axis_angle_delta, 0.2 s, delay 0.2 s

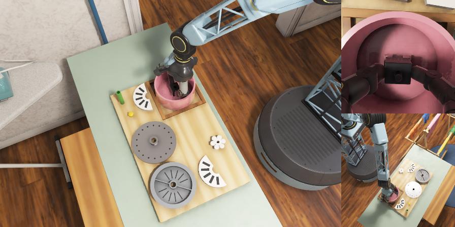R 694 -377 73, 16 -4 -99, -14 -99 1, 34, tips 0 -30 175, 30 95 176, 0 27 177, -30 106 172. Camera 990 136 1076, -20 -38 -90, -85 52 -3

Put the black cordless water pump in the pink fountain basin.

position: 0.0 0.0 -0.2; rotation: 0.96 -0.27 0.01 0.5; gripper: 3.6; thumb: 0.0 -0.1 0.0; index: 0.0 -0.1 0.0; middle: 0.0 0.1 0.0; ring: 0.0 0.0 0.0
